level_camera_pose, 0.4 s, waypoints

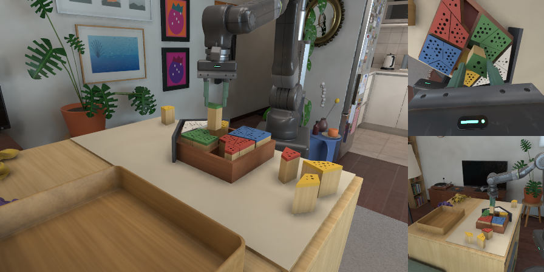R 38 166 746, 0 100 0, -100 0 1, 42. Base. Camera 354, 1 35 94, 100 -2 0
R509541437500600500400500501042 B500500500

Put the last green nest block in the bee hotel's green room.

R512543434500600499400500494032
